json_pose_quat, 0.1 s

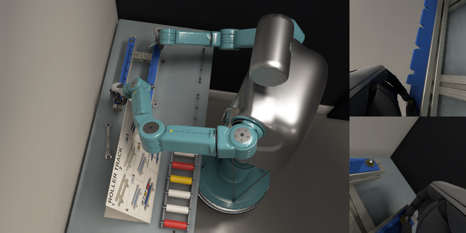R 591 -214 857, 0 0 -100, 62 -79 0, 2, tips 14 34 106, 19 59 107, 7 45 63. L 616 148 861, 9 31 -95, -96 28 0, 2, tips 19 -34 106, 18 -58 107, 6 -45 63. Base. Camera 110 751 2365, 15 -39 -91, -90 -43 4
{"right": {"position": [0.591, -0.214, 0.857], "rotation": [0.001, -0.945, -0.328, -0.002], "gripper": 0.002, "thumb": [0.014, 0.034, 0.106], "index": [0.019, 0.059, 0.107], "middle": [0.007, 0.045, 0.063]}, "left": {"position": [0.616, 0.148, 0.861], "rotation": [0.131, -0.594, 0.788, 0.096], "gripper": 0.002, "thumb": [0.019, -0.034, 0.106], "index": [0.018, -0.058, 0.107], "middle": [0.006, -0.045, 0.063]}, "base": [0.000, 0.000, 0.000]}

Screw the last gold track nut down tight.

{"right": {"position": [0.591, -0.213, 0.857], "rotation": [0.001, -0.942, -0.336, -0.002], "gripper": 0.000, "thumb": [0.016, 0.039, 0.104], "index": [0.019, 0.054, 0.105]}, "left": {"position": [0.618, 0.150, 0.860], "rotation": [0.140, -0.583, 0.794, 0.099], "gripper": 0.000, "thumb": [0.018, -0.036, 0.105], "index": [0.018, -0.056, 0.107], "middle": [0.006, -0.044, 0.063]}}
